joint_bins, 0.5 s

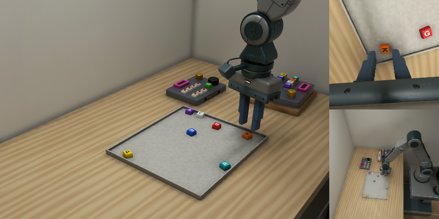R joints -1 23 -1 131 1 27 -77, 431 -1 868, 0 0 -100, 97 -24 0, 27. Torso joints 501. Base. Camera 81 780 1318, 54 -71 -45, -79 -62 2

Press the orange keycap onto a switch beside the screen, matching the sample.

128 142 129 129 128 114 130 62 128 128 128 128
